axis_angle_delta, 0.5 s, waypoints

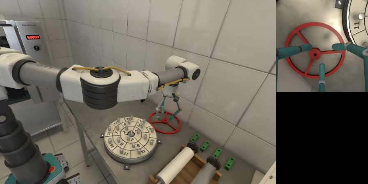R 556 -618 65, -1 1 -100, -23 97 1, 52, tips 0 -33 200, 28 16 200, -28 16 200. Base. Camera 6 -819 543, 70 50 -51, 61 -79 7

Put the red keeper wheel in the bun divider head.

position: 3.1 0.2 -2.1; rotation: -0.04 -0.06 1.00 8.3; gripper: 5.2; thumb: 0.0 -0.1 0.0; index: -0.1 0.0 0.1; middle: 0.0 0.0 0.0
base: 0.0 0.0 0.0
